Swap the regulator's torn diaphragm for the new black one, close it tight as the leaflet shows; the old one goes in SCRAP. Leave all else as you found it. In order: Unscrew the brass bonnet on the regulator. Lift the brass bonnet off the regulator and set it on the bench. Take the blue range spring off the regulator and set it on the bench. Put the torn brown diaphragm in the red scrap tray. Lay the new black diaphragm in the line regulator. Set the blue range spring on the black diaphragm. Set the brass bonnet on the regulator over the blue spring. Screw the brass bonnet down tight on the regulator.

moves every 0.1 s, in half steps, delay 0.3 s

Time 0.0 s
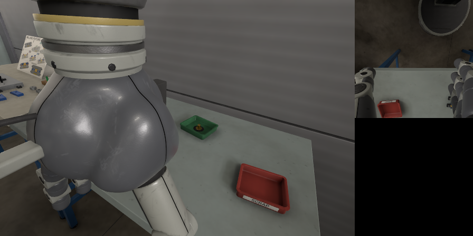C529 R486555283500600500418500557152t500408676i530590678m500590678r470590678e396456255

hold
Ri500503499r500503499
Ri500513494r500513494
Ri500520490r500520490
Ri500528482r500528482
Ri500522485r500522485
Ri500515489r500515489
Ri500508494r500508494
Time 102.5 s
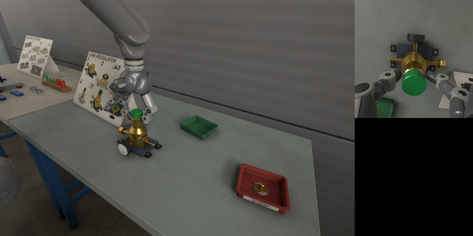C529 R467582393500600500414500550047t500464675i530623658m500534678r470624658e423461321

R500498500500506500500t500506500m500501500
R500500500500524500500t500511496i500499500m500482494r500499501
R498500499500546500500t500522491i500496503m500463485r500496504
R498500499498574499500t500531486i500493506m500450475r500492507
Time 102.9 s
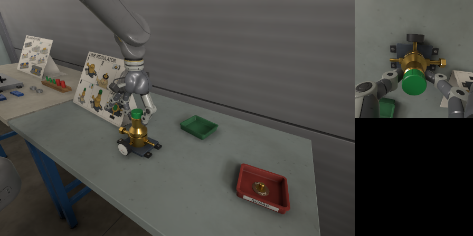C529 R467582393500600500415500553040t500467676i530623658m500531678r470624658e423461321

R498498499500594500500i500493505m500452477r500491507e491498510
R500498500500600500500i500494504r500492506
R500498500500600500500t500531487i500495504m500453477r500492506
R500498500500600500500i500492505r500492505
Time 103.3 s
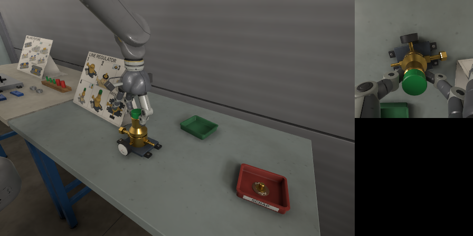C529 R467583393500600500438500579036t500470675i530616664m500529677r470620661e421461322

R500498500500600500500i500492505r500492505
R500498500498600499500i500495503r500495503
R500498500498600499500i500495503r500494503
R500498500500598500500
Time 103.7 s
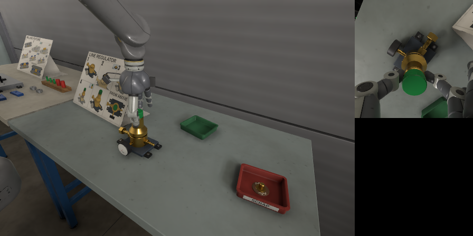C529 R467583393500600500500500600035t500470675i530611668m500529677r470612667e419460325

R502498501500598500500e493500504
R502498501500598500500i500498501r500495502
R502498499500600500500r500495502
R502498499498600499500
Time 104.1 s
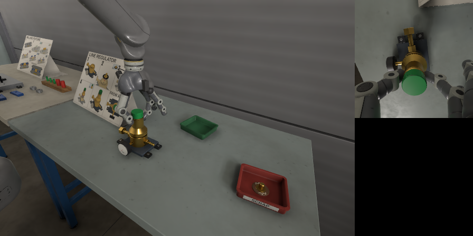C529 R466583393500600500576500565035t500471675i530603673m500529677r470602673e416460327

R502498499498598499500i500499500r500496502
R502498499500600500500
R502498499500600500500i500498500
R502498499500598500500i500497501e495498503
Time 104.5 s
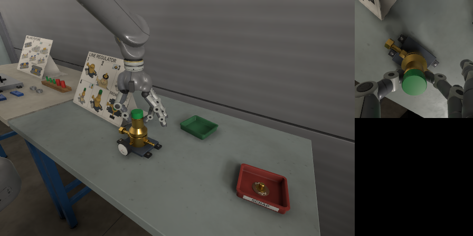C529 R466583393500600500600500494035t500470675i530601674m500529677r470597675e414460329

R502498499500598500500i500496502
R501498496500600500500
R501498496500600500500
R501498496500600500500
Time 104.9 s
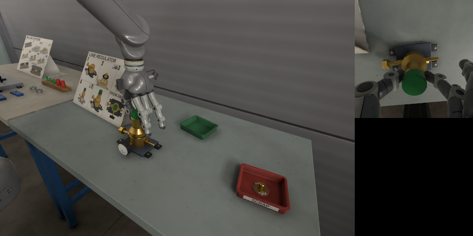C529 R466583393500600500568500427035t500470675i530598675m500529677r470595676e412459331

R501498496500600500500
R501498496500600500500
R501498496500600500500
R501498496498594499500e497500503
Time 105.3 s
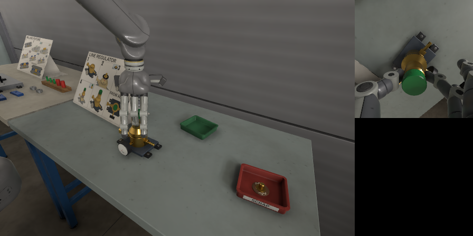C529 R467583393500600500498500400035t500470675i530595676m500529677r470594676e410459332

R501498498498560499500
R499498496500522500500
hold
hold
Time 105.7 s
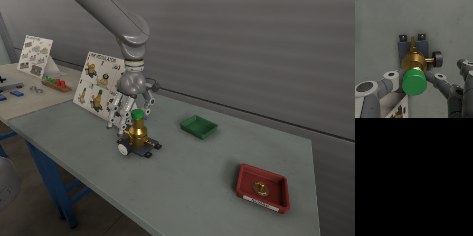C529 R467583393500600500437500422035t500470675i530595676m500529677r470594676e409459334

R500500500500500500500
hold
hold
hold
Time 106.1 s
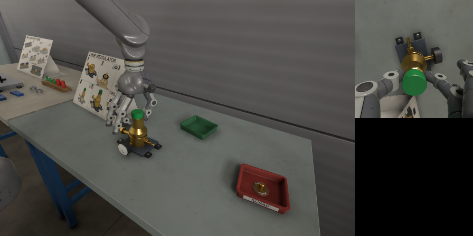C529 R467583393500600500424500435035t500470675i530595676m500529677r470594676e409459334

R499498498500498500500t500521493m500467488
R499496496500496500500t500505498m500492498
R501496496500496500500t500499500m500501500
R501498498500490500500t500498500m500502500
R501498498500454500500t500498500m500503500
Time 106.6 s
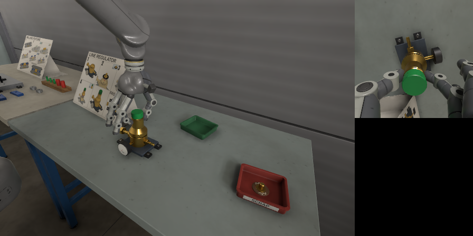C529 R467583393500600500424500435036t500470676i530595676m500529678r470594676e409459334

R501498498500418500500t500496500i500504498m500504500r500504498
R498500499500402500500t500495500i500516491m500504500r500516491
R498500499500400500500t500495500i500520488m500502500r500520489
R500500500500398500500t500498500i500520487r500520488
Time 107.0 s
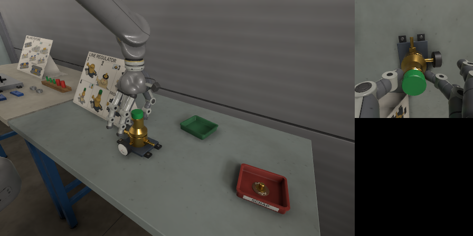C529 R467582393500600500442500418042t500467676i530595676m500532678r470594676e409459334

R500500500502400501500i500515489r500515489
R499500502502400501500i500510492r500510492
R500500500500400500500i500506495e512500489
R500500500500400500500
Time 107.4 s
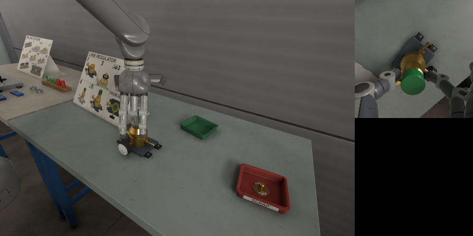C529 R467582393500600500516500401049t500462676i530616664m500535678r470616664e410459332

R500500500500400500500i500502498r500504497
R498500499500400500500
R500500500500400500500
R501500498499400502500
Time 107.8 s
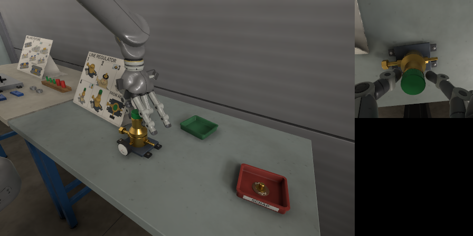C529 R467582393500600500574500433049t500462676i530623658m500535678r470623659e413459330

R500498500499400502500
R500498500500400500500e512502487
R500500500500400500500
R501500498500402500500
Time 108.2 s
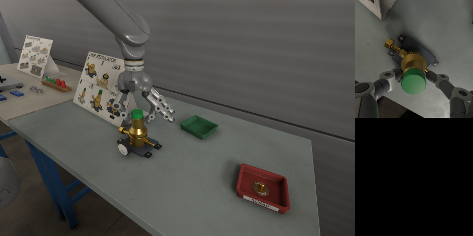C529 R467583393500600500600500504049t500462676i530624657m500535678r470623658e414459329

R500500500500402500500
R500500500500400500500
R500500500500400500500
R500500500500400500500e516504488
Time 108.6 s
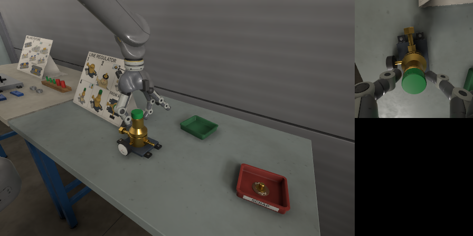C529 R467582393500600500562500578049t500462676i530624657m500535678r470623658e416460326

R500500500500400500500
R501500498500400500500
R500500500500400500500
R499500502500402500500
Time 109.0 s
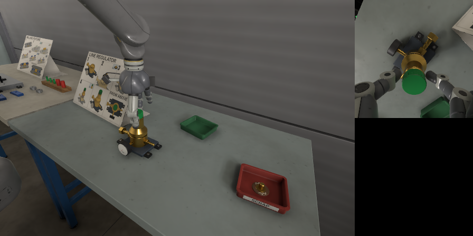C529 R467582393500600500499500600049t500462676i530624657m500535678r470623658e419460324

R500500500500408500500
R501500498500442500500
R500500500
hold
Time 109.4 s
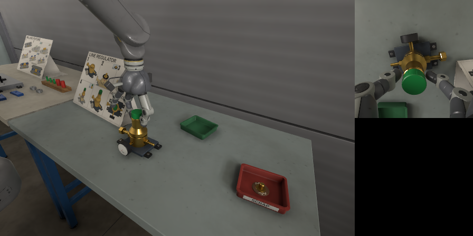C529 R467582393500600501424500565049t500462676i530624657m500535678r470623658e422461322

hold
Rt500504500m500496500
R500500500498502499500t500505500m500495500
R500500500498504499500t500505500m500495500
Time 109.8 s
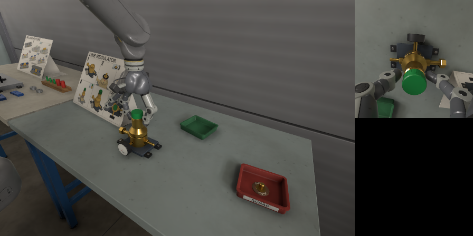C529 R467583393500600501414500551049t500462676i530624657m500535678r470623658e423461321

R500500500500504500500t500505500m500501500
R500500500500504500500t500505500m500501500
R500500500500506500500t500505499i500499501m500491498
R500500500500524500500t500516494i500495504m500471490r500498502e501500498
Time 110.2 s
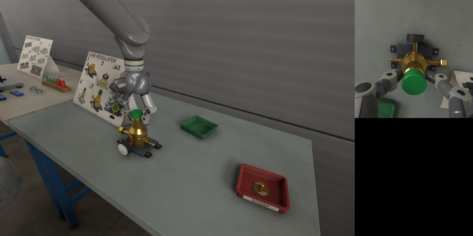C529 R467583393500600500415500553042t500467676i530624657m500532678r470623658e423461321

R500500500500546500500t500528489i500493506m500456481r500494505
R500500500500574500500t500531487i500492506m500453477r500491508
R500498500500594500500t500531487i500492506m500453477r500491507
R500498500500600500500i500492506m500453477r500492506
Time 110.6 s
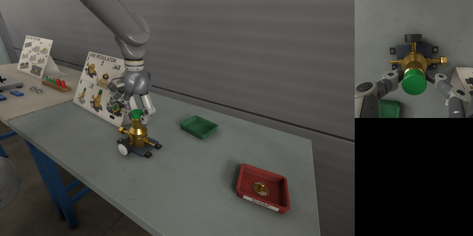C529 R467583393500600500423500564038t500469676i530622659m500530678r470623659e423461321

R500498500500600500500i500492505r500493505
R500498500501600498500i500492505
R502498501501600498500i500492505
R502498501500600500500i500492505r500501499e494498507
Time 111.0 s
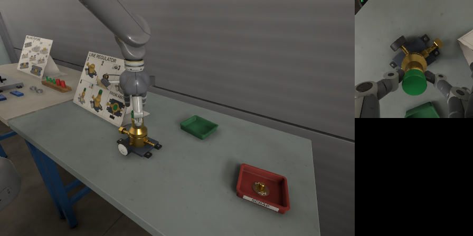C529 R467583393500600500473500596037t500470675i530614665m500530678r470611668e420461324

R502498501500600500500i500492504
R502498499500598500500i500491504
R502498499500598500500i500493504
R502498499500598500500
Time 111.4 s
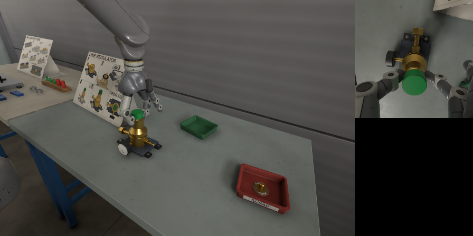C529 R466583393500600500556500583037t500470675i530603672m500530678r470605672e417460326

R502498499500600500500
R502498499500600500500
R502498499498600499500
R503498497498600499500e497500503
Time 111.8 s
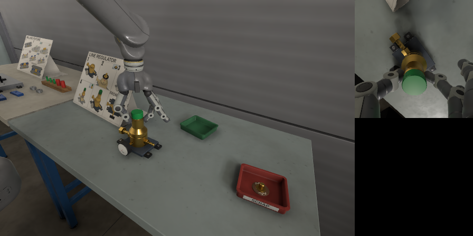C529 R466583393500600500598500522037t500470675i530596676m500530678r470603673e415460328

R503498497500600500500
R501498496500598500500
R501498496500598500500
R501498496500600500500
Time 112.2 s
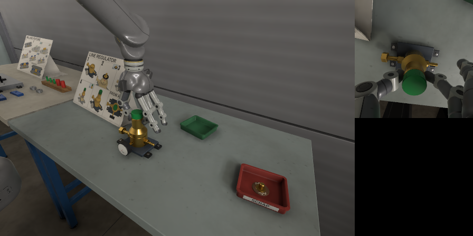C529 R467583393500600500585500448037t500470675i530595676m500530678r470603673e413459330

R501498496500600500500
R501498496500600500500
R501498496500600500500
R499498496500598500500
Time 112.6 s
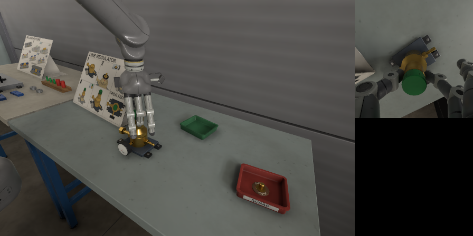C529 R467583393500600500526500403037t500470675i530595676m500530678r470603673e411459332

R499498498500598500500
R499498498500596500500e497500503
R499498498500562500500
R499498498500522500500
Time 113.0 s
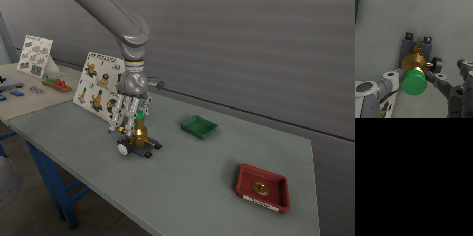C529 R467583393500600500452500412037t500470675i530595676m500530678r470603673e409459334

hold
hold
Rt500525491m500461484r500504497
R499498498500496500500t500510497m500484496r500502499
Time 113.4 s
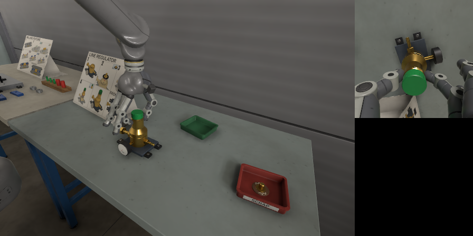C529 R467583393500600500423500436037t500470675i530595676m500530678r470603673e409459334

R499498498500494500500t500499500m500501500r500501500
R499498498500488500500t500498500m500502500
R501498498500456500500t500497500m500503500
R500500500500418500500t500497500m500503500r500499500
R498500499500402500500i500504498r500502499
R498500499500400500500i500508496r500505497
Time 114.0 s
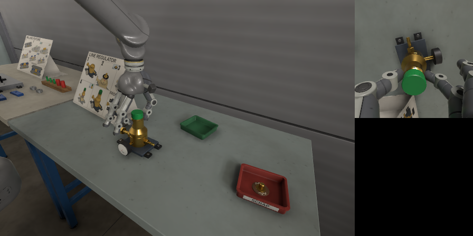C529 R467583393500600500425500434040t500468676i530595676m500531678r470603673e409459334

R500500500500400500500t500499500i500514492r500510493
R500500500500400500500t500499500i500516491r500510493
R500500500500400500500i500516489m500501500r500507495
R500500500499400502500t500499500i500512491r500513490e514502488
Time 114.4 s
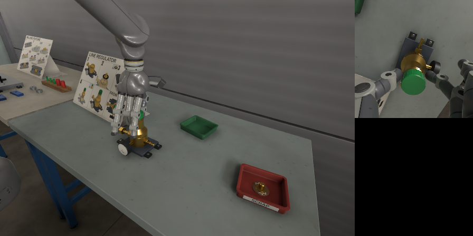C529 R467583393500600500485500401046t500465676i530598675m500534678r470606672e410459333

R500500500499400502500r500510492
R500500500500400500500t500499500i500505496r500508493
R499498502500400500500r500506495
R500498500500400500500
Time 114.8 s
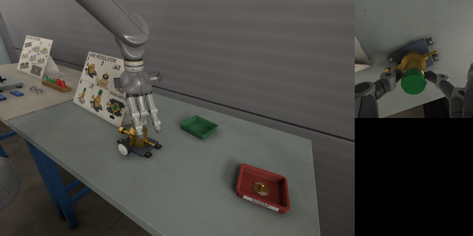C529 R467583393500600500550500414047t500464676i530615665m500534678r470613667e412459331

R501500498500400500500i500505496
R500500500500400500500i500505496r500501499
R500500500499402502500i500505496
R500500500499402502500i500505495e516502488
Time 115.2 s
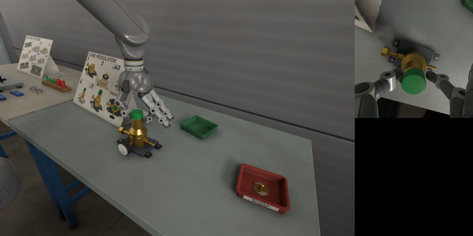C529 R467583393500600500598500483049t500463676i530617664m500535678r470624658e414460329

R500500500500400500500i500504496
R501500498500400500500i500504496
R500500500500400500500
R500500500500402500500
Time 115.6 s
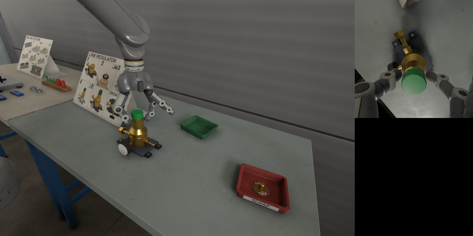C529 R467583393500600500588500547049t500463676i530621660m500535678r470624657e416460327

R500500500499402502500
R500500500499400502500e519504487
R500500500500400500500i500505496
R501500498500402500500
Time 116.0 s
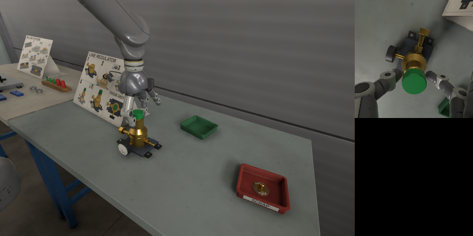C529 R467583393500600500521500598049t500463676i530621660m500535678r470625657e418460325

R500500500500402500500
R500500500500408500500i500501499
R500500500500442500500
hold
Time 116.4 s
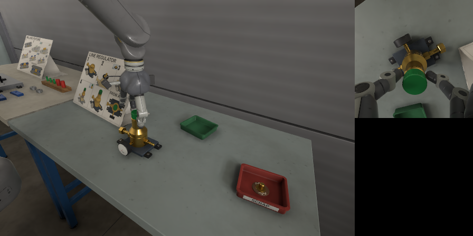C529 R467583393500600500447500585049t500463676i530624658m500535678r470625657e421461323

R499500502500498500500
hold
hold
R501500498500502500500t500504500m500496500
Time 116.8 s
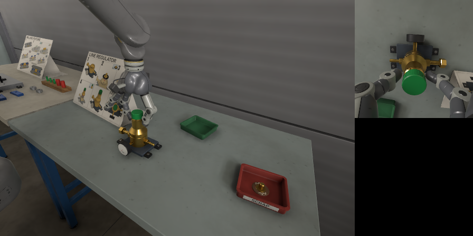C529 R467583393500600500415500553049t500463676i530625656m500535678r470625657e423461321

R500500500500504500500t500505500m500495500
R500500500500504500500
R500500500500504500500t500505500m500495500
Rt500505500m500499500
